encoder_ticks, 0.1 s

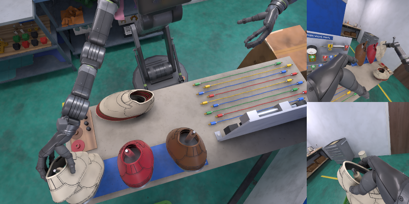R joints 57 36 -8 58 -7 -57 103, 687 -608 352, 85 -7 -52, -7 -100 3, 66, tips 15 7 125, 21 86 126, 4 89 126, -13 93 122, -27 88 110. L joints 32 81 -26 116 130 -45 17, 393 217 378, -19 -83 -53, -96 26 -7, 96, tips 16 12 123, 21 -102 125, 3 -106 126, -13 -107 122, -27 -102 104. Torso joints 339. Base. Camera 808 -312 993, -37 10 -92, 33 94 -2
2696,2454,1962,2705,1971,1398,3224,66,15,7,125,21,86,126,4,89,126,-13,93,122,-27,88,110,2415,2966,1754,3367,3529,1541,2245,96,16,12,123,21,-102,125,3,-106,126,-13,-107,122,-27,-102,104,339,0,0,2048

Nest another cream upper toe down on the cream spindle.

2678,2442,1962,2676,1951,1436,3246,50,15,28,123,21,73,125,4,81,125,-13,92,122,-27,90,109,2415,2967,1755,3368,3530,1541,2244,96,15,12,123,21,-105,125,3,-106,126,-13,-106,122,-28,-104,102,339,0,0,2048
